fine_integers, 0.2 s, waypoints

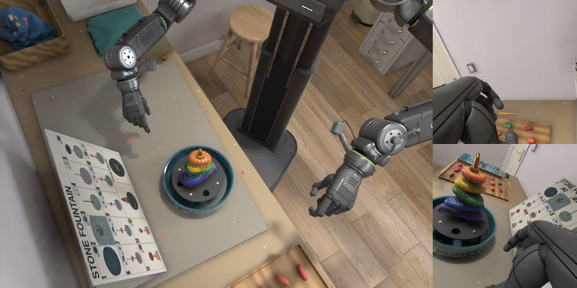R 504 -199 176, -14 24 -96, 78 63 4, 36, tips 13 6 105, 13 72 105, 5 36 63, -8 34 56, -17 33 50. L 549 304 379, 40 -34 -85, -91 -25 -33, 20, tips 13 -16 91, 14 -62 91, 5 -37 62, -9 -34 56, -18 -33 50. Base. Camera 884 227 1068, -43 -21 -88, -55 83 7
50352,-19893,17621,-12484,-26226,-2324,3605,1262,576,10471,1257,7246,10548,539,3636,6261,-813,3366,5591,-1739,3311,5020,54921,30376,37911,23239,-19253,8456,2038,1349,-1636,9062,1362,-6204,9140,541,-3664,6209,-868,-3403,5571,-1826,-3293,4969,0,0,0

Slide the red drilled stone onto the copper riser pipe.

50786,-25901,18932,-17535,-22265,-3648,3636,1266,566,10470,1259,7310,10544,540,3637,6270,-822,3444,5542,-1717,3311,5022,54925,30376,37913,23249,-19256,8451,2048,1361,-1578,9059,1356,-6129,9135,542,-3672,6186,-871,-3408,5581,-1791,-3292,4951,-1,-2,2
